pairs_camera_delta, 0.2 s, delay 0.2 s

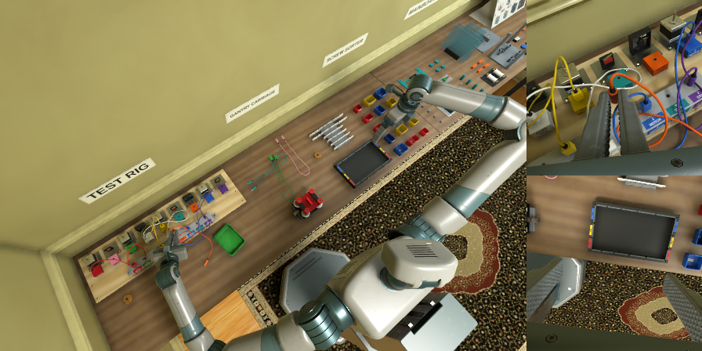R 518 -184 1118, 0 40 92, 81 -54 24, 128. L -408 266 1218, -20 -44 88, 97 -21 12, 10. Base. Camera 1353, 0 -40 -92

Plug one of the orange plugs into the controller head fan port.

R: position x=+0 y=+0 z=+0 | L: position x=-1 y=+23 z=+52 rotation rx=-1.8 ry=+0.7 rz=-2.8 grip=-10 | base forward=+0 left=+0 turn_left=+0.0
